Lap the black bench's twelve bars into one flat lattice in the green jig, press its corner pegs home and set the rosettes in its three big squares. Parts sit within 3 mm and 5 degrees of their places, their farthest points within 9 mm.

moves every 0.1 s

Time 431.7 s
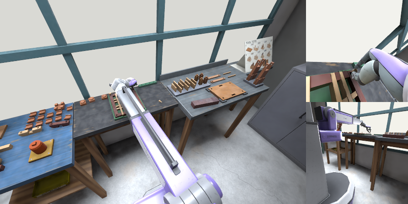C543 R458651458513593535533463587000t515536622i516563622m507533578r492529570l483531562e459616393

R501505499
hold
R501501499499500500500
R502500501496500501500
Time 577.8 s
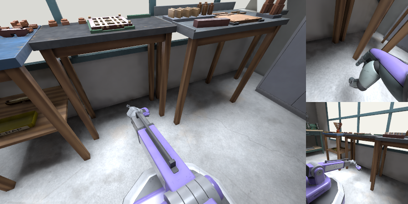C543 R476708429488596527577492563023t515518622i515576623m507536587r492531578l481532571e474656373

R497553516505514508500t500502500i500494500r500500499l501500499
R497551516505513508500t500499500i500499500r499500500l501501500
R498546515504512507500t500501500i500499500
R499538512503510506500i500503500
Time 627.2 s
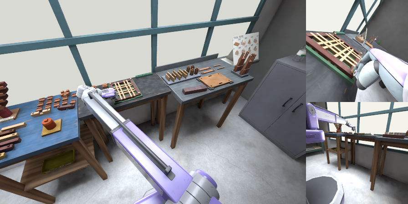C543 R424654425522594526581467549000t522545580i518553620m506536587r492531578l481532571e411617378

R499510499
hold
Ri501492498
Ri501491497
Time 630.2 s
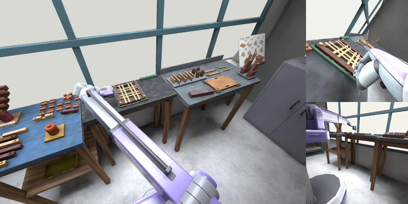C542 R427648430522594526581468550000t522545580i518550619m506536587r492531578l481532571e414611383

B545518500
B537514500
B525509500
B511504500
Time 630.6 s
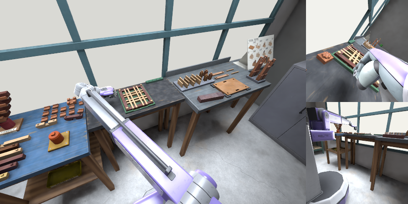C543 R429652427522594525581468549000t522545580i518550619m506536587r492531578l481532571e416615380

hold
hold
hold
R500500501
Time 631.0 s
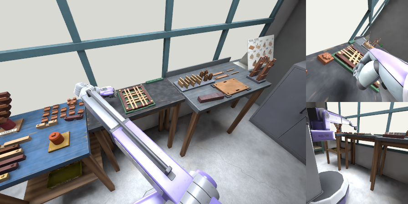C543 R429652427522594525581468549000t522545580i518550619m506536587r492531578l481532571e416615380

hold
hold
hold
R501494500
R501490500500499500500
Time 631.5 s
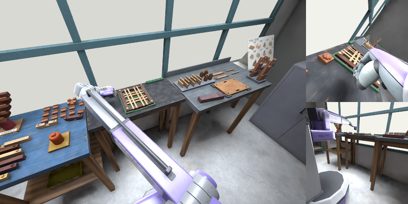C543 R429651427522594525581468549000t522545580i518550619m506536587r492531578l481532571e416614380

R500491503497493499500
R500495507494486499500
R499498510492479499500
R499498512491475499500
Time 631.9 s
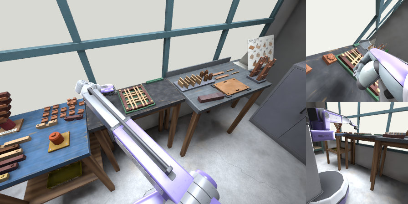C543 R429649429520595523574470561000t522545580i518550619m506536587r492531578l481532571e420611380

R498498512490473499500
R498498513491473500500
R498498513491473501500
R498499513491472501500
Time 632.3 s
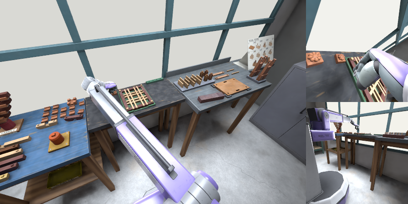C543 R427649435513598515541481589000t522545580i518550619m506536587r492531578l481532571e429607382

R499499513492472502500
R499498513493472503500
R499498513493472503500
R499498513494472503500
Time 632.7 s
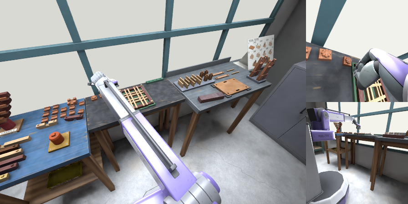C543 R426649440507600507504493600000t522545580i518550619m506536587r492531578l481532571e440604388

R498499512494474504500
R499499511495477504500
R500498509496482503500
R500498505498488503500
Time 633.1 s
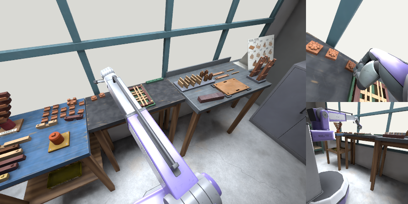C543 R424649444502600502475499597000t522545580i518550619m506536587r492531578l481532571e449602397

R500499502499494502500
hold
hold
hold
Rt499500502i499503501m500501501
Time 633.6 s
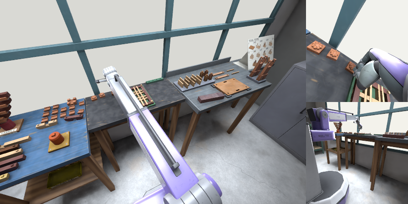C543 R424649445500600500467500594000t522545580i518550619m506536587r492531578l481532571e450602398

Rt498497516i499516504m499506511
Rt496479535i501530504m498521526
Rt495458538i504541501m499551534
Rt495449526i504534498m501559525l501500499
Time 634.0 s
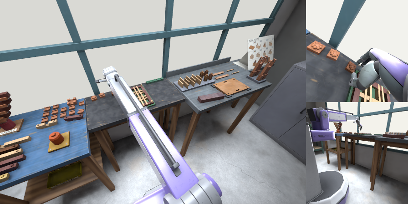C543 R424649445500600500467500594043t517519618i519585623m504568619r492531578l481532571e450602398

Ri505520497m502541511
Rt499482501i504513496m502521500
Rt500493499m501511499l501500500
hold
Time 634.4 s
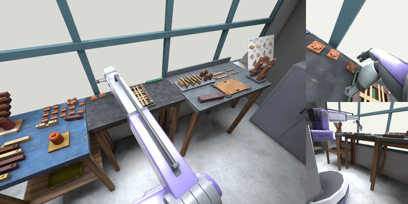C543 R424649445500600500467500594093t515492622i524602619m507600623r492531578l481532571e450602398

R500500504t499500500i500500501m500503500
R498503513t500501500i500499501
R496506519t500504500i500481504m500496500
R495510519t500507500i500490503m500493500
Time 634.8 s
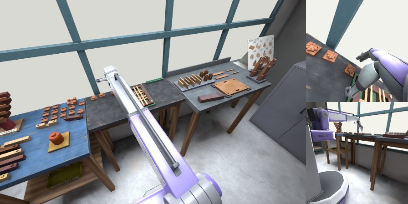C543 R423651449500600500467500594093t515492622i524599621m507603623r492531578l482532571e449603403

R497509514t500510500i500492502m500490500
Rt500511500i500497501m500489500
R501500501t500511500i500492501m500489500
Rt500511500i500490500m500489500
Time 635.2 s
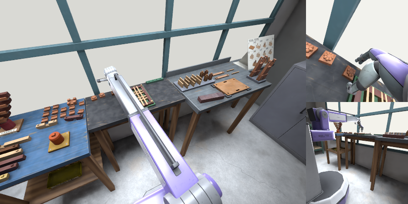C543 R422653453500600500467500594067t515506622i524586623m507589623r492531578l482532571e448606406

Rt500510500i500490500m500489500
Rt500508500i500491500m500489500
Rt500506500i500496500m500489500
Rt500505500i500495500m500495500
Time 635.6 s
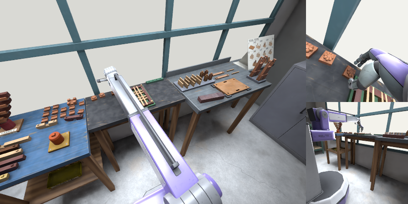C543 R422653453500600500467500594045t515516622i524576623m507575623r492531578l482532571e448606406

Rt500506500m500496500
Rt500499500i499495500m500497500r500500499
Rt501510498i499491499m499491498r500499497l501500498
Rt500498500i499500500m499500500r499500500l501500500
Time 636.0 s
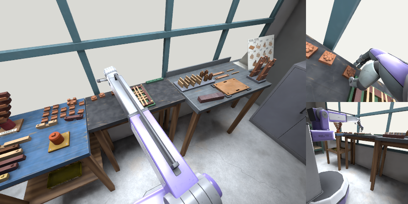C543 R422654453500600500467500594033t516521622i523569623m506569622r492531577l482532570e448606406

Rt500502500i500502500m500502500
Rt499500501r500501501
hold
hold
